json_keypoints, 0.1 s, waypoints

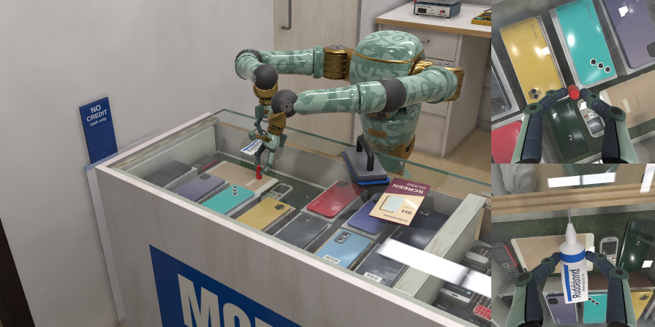R 404 -179 15, 0 1 -100, 1 100 1, 24, tips 0 -18 96, 0 17 97. L 578 -69 24, 38 -17 -91, -41 -91 0, 12, tips 0 12 97, 0 -10 97. Camera 1450 636 652, -67 -57 -48, -63 77 -4
{"right": {"points": [403.5, -180.4, 135.4, 403.7, -201.5, 15.2, 404.2, -157.5, 15.5], "thumb": [0.0, -17.9, 96.3], "index": [0.0, 17.0, 97.0]}, "left": {"points": [532.2, -48.1, 133.0, 571.5, -83.3, 24.1, 584.6, -54.6, 24.1], "thumb": [0.0, 12.3, 96.6], "index": [0.0, -10.2, 96.8]}}

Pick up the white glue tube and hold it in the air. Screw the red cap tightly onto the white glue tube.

{"right": {"points": [403.3, -180.4, 135.4, 403.6, -194.0, 15.3, 404.0, -165.0, 15.6], "thumb": [0.0, -11.1, 94.8], "index": [0.0, 7.1, 93.7]}, "left": {"points": [532.6, -48.4, 133.1, 573.9, -78.2, 24.0, 582.2, -59.9, 24.0], "thumb": [0.0, 4.3, 93.5], "index": [0.0, 0.8, 92.8]}}
